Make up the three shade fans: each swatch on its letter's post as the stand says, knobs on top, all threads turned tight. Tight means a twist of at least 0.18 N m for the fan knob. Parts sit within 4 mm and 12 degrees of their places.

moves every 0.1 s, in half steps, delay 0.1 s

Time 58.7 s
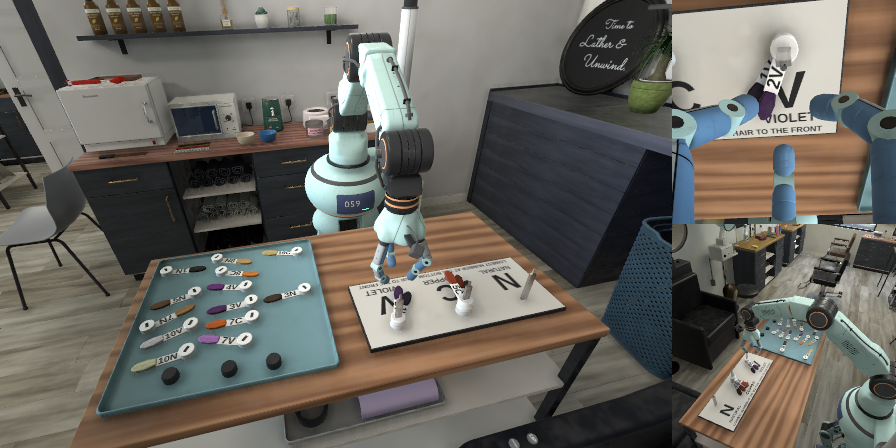C532 R523605375501600500406501535044t500470647i526515647m474515647e517515458

R396512499500466500500
R396518499500466500500
R394524499500464502500
R396530499500464502500
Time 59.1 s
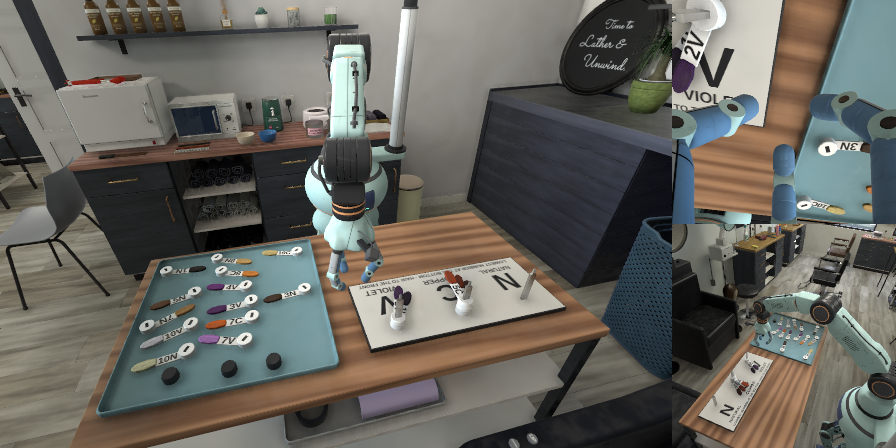C532 R499609376501600500400501509044t500470647i526515647m474515647e506515457

R400534499500464500500
R400538499500464500500
R400538497500464502500
R398538497500464502500
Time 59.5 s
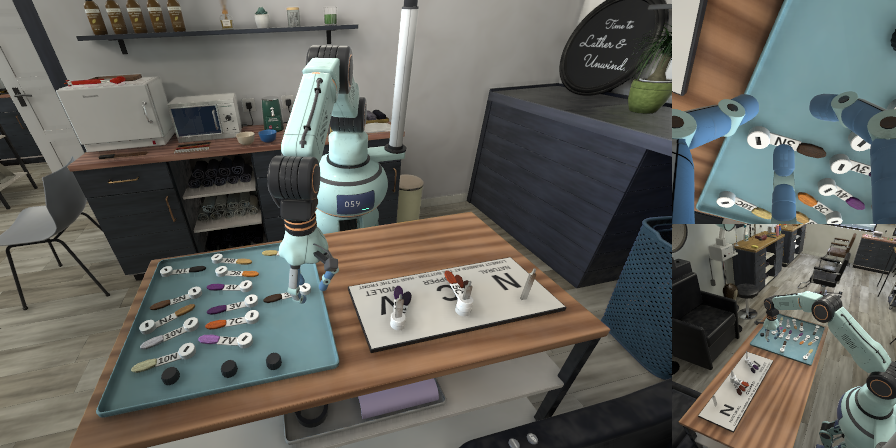C532 R477616376501600500402501482044t500470647i526515647m474515647e495521455

R400538499500464502500
R403538500500466500500
R410534498500468500500
R430528498500474502500
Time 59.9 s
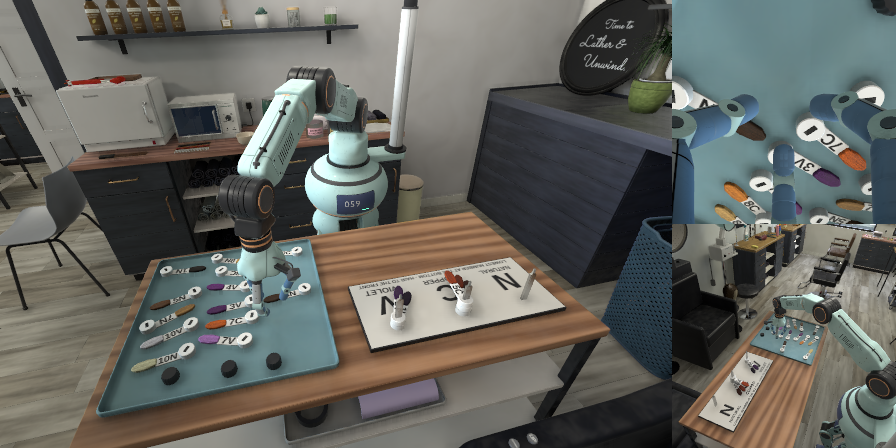C532 R456624376501600501410501457044t500470647i526515647m474515647e484531453

R452520499498482502500
R474508499498490500500
hold
R500500500
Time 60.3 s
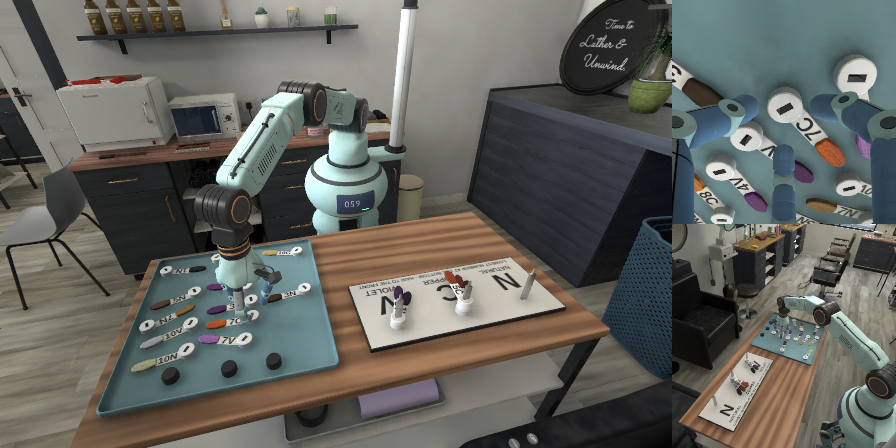C532 R446628376501600500416501446044t500470647i526515647m474515647e477538452

hold
R500502500500502502500
R500510498500508500500
R502520498500514500500
